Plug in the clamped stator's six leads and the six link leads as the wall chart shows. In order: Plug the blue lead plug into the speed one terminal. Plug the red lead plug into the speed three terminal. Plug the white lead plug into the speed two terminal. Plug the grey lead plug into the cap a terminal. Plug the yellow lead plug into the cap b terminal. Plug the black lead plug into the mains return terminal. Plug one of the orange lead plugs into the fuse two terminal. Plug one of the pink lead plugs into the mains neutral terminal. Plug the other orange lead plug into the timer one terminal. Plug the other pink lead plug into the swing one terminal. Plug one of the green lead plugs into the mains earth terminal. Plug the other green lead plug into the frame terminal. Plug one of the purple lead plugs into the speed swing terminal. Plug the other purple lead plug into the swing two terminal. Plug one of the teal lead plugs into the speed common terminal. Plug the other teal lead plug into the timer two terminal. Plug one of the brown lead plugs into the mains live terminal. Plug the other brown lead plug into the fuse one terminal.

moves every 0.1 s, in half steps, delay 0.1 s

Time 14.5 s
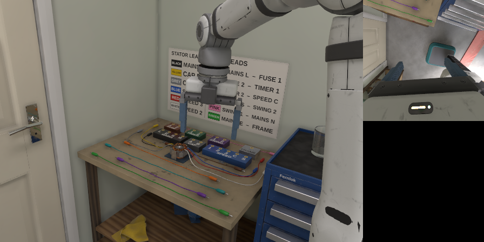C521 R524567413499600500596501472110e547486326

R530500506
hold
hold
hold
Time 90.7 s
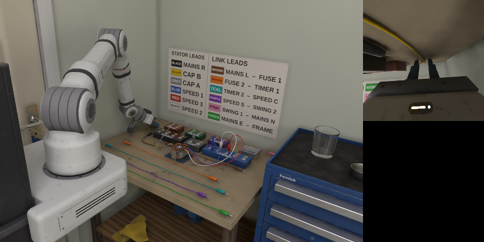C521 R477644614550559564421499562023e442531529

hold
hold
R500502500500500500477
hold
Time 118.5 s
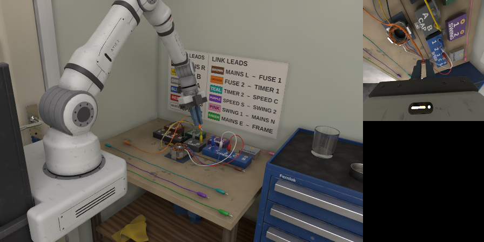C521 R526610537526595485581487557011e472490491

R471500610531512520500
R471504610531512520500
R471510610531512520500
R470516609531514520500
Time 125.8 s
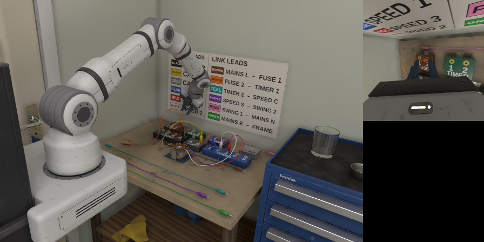C521 R514619600474583549576549458023e485520508

R503506514491528523500
R503508514491528523500
R503508514489526523500
R503508514489526523500
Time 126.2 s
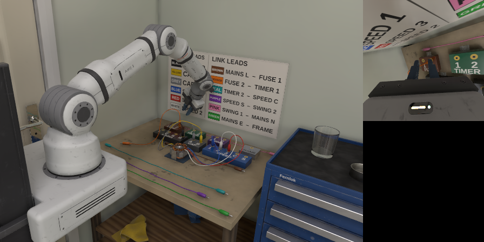C521 R515621603469582549554557438023e487526510

R501510513491528523500
R500512511491528523500
R501512513490528524500
R501512513490528524500
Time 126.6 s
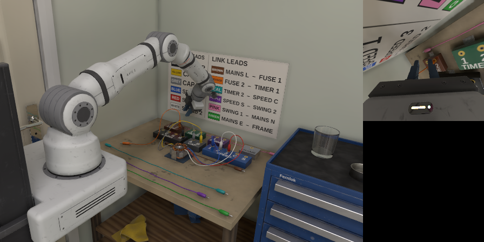C521 R515623606465580549530559425023e488531512

R500512511491528523500
R499512510491526523500
R499514510490526524500
R500514508489528523500
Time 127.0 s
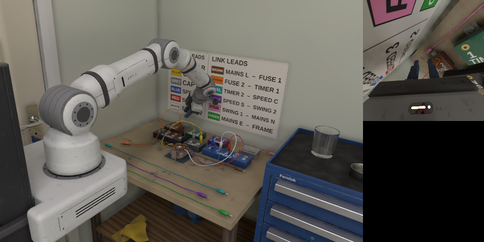C521 R515626609462577551503557418023e490537513

R499514507490528521500
R497514508491528523500
R497514508490528524500
R499516507490526524500
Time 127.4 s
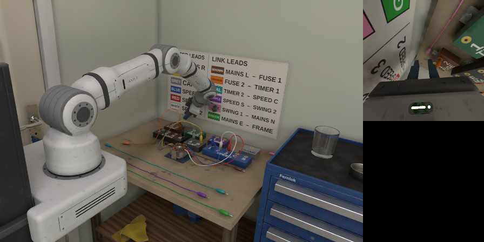C521 R515629611459574554477548416023e491542513

R497514506491526523500
R496514504490528521500
R496514504489528523500
R496514504490528524500
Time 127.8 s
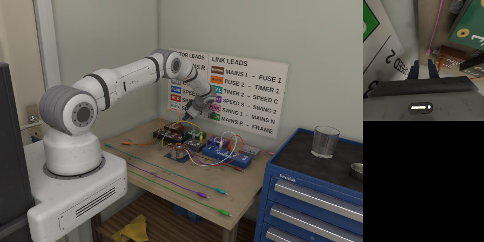C521 R515632612458571556456538419023e491546514

R500512503491526523500
R500508503491524520500
R499504501494518514500
R497502500497510508500
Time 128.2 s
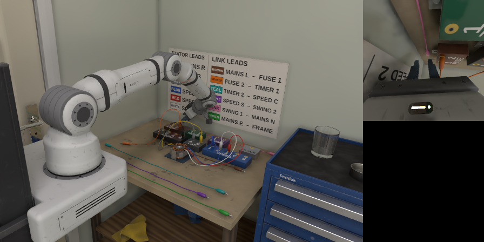C521 R514635613457568560433521429023e492548514

hold
hold
R491504506
R483512511
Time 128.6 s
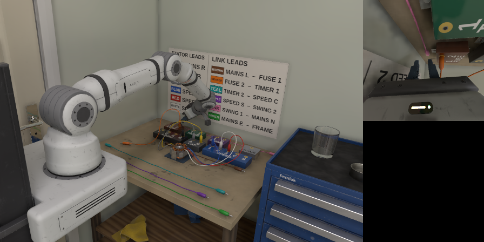C521 R514635613458567561429517432023e492548514

R479524515500498500500
R482534515
R487534510
R493528504
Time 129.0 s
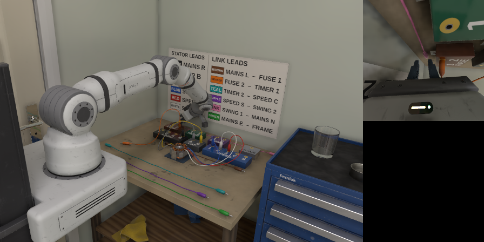C521 R510640616457567560430517431023e490552516

R497518500
R499514499500498500500
hold
R497508497
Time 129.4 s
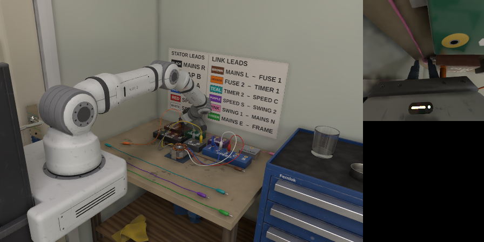C521 R510644617457567560430517431022e490557516

hold
R497506497500500500478
hold
hold
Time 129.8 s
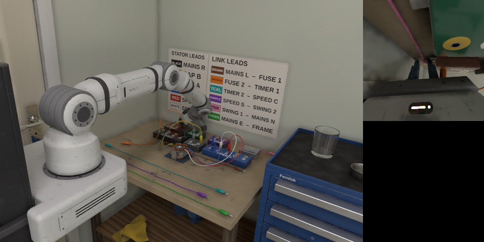C521 R510644617456567560430517430021e490557516

hold
hold
hold
R501496501
R501486501
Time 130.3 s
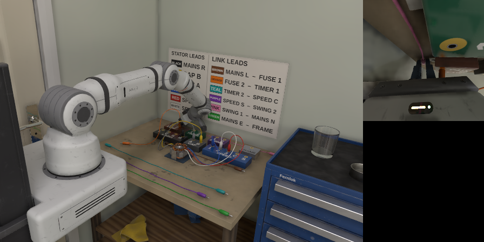C521 R509644616456567560430517430011e490557516

R501468499496500496500
R500450494492498489500
R501438493486494480500
R501432490483492474500
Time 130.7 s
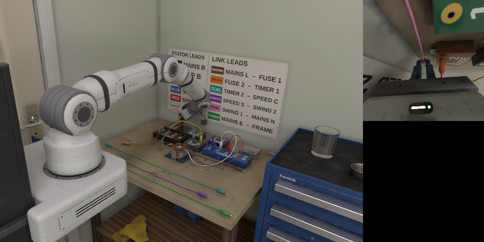C521 R510638616459570558431518430011e489550516

R501430487480494472500
R500430483479494470500
R499430479479492470500
R497432477477492472500
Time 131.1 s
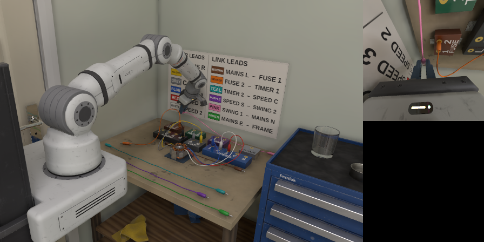C521 R510622613474586544440521423011e483533516

R496432473477492472500
R494434469479492470500
R490438459479492470500
R487442453479494470500
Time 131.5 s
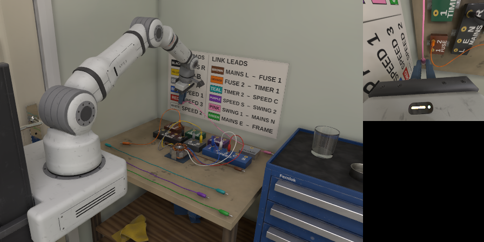C521 R509610608489594531448521417011e475519514

R483452446479494470500
R479466439477492472500
R476490433477492472500
R475512432477492472500
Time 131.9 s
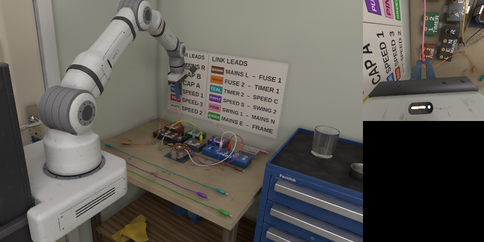C521 R505599595511598514457518411011e466505510

R479534439479492470500
R483548449479494470500
R489560460479494470500
R494564469479492470500
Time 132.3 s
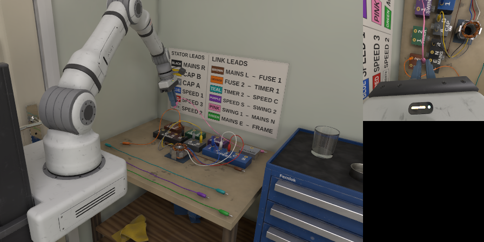C521 R501607583532595500465512407011e458501509

R499566476479492470500
R500564483479492470500
R501554487479494470500
R504542493480494472500
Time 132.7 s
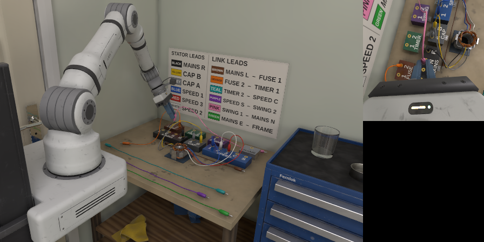C521 R500621578552585488472503404011e454509516

R504528496485494479500
R503516497489496486500
R501504499496498493500
hold
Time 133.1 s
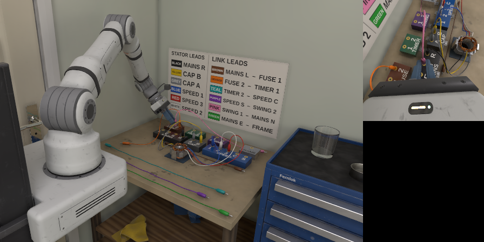C521 R501627578563575482475497403011e450518522

hold
R500500500
hold
hold
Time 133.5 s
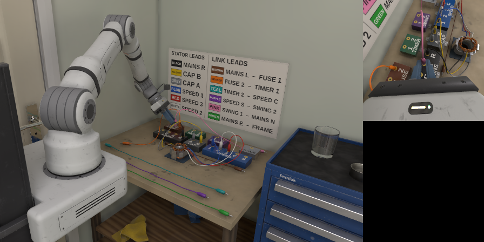C521 R501627578564575482475498403011e450519523

hold
hold
hold
hold
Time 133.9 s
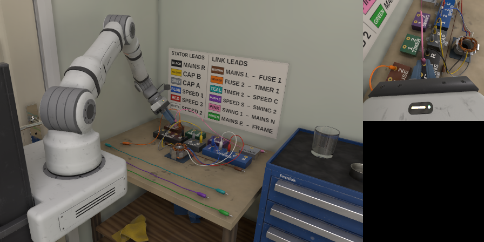C521 R501627578564575482475498403011e450519523

hold
hold
hold
hold
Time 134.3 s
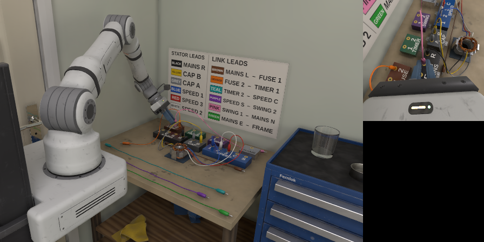C521 R501627578564575482475498403011e450519523

R499514499497500494500
R499526496497498492500
R500528497497498494500
R501518499
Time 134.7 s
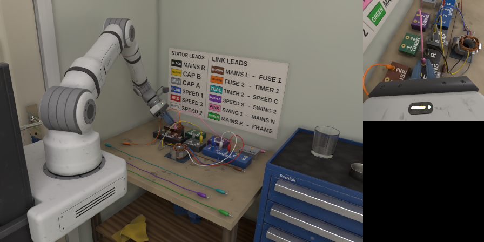C521 R501629577566573481476497403011e450521524

R504512499
R507510499
R508508497
R508508497
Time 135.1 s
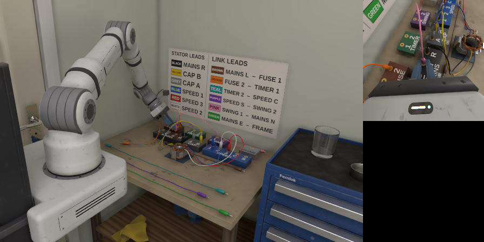C521 R502633577567572481476496403011e450524525

R504510499
R501512499
R499520499
R500524497
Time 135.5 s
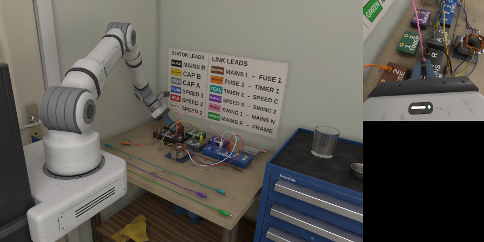C521 R503635577567572481476497403011e451525525

R500528497
R499532496
hold
hold
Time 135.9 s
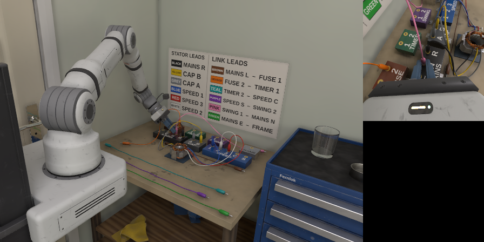C521 R503637577568571481476498403011e450528527

R500514497
R500506497
R500500497
R500498497
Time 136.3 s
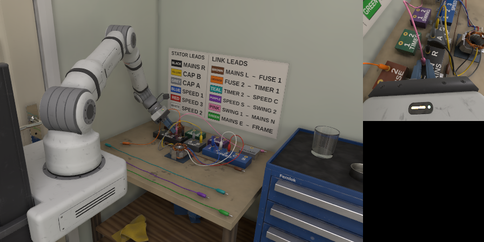C521 R503637577568571481476497403011e450527526

hold
hold
hold
hold
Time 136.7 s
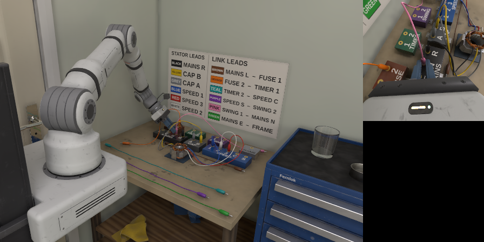C521 R503637577567572482476497403011e451527526

hold
hold
hold
hold
